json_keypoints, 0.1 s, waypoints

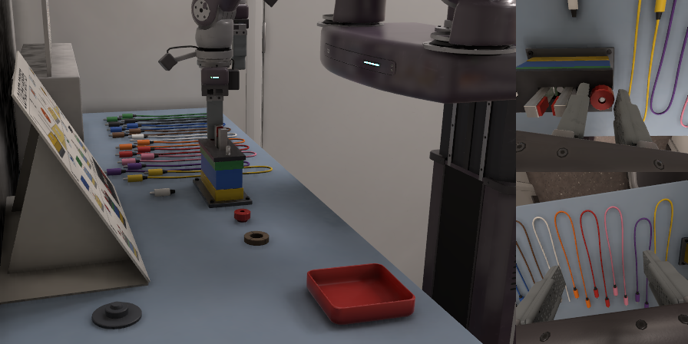R 234 -413 1059, 0 0 -100, 0 100 0, 94. L 333 -196 960, 0 1 -100, -25 -97 0, 32. Base. Camera 671 1015 1264, -32 -90 -29, -94 33 1
{"right": {"points": [234.6, -413.1, 1178.8, 234.4, -470.1, 1058.8, 234.4, -356.1, 1058.8]}, "left": {"points": [333.7, -196.6, 1080.4, 327.0, -221.1, 960.3, 339.8, -170.8, 960.6]}, "base": [0.0, 0.0, 0.000]}

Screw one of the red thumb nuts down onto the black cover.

{"right": {"points": [234.8, -413.4, 1178.5, 234.7, -470.5, 1058.6, 234.7, -356.5, 1058.5]}, "left": {"points": [334.3, -196.0, 1080.1, 345.1, -219.3, 960.1, 323.2, -172.2, 960.2]}, "base": [0.4, 0.6, -0.001]}
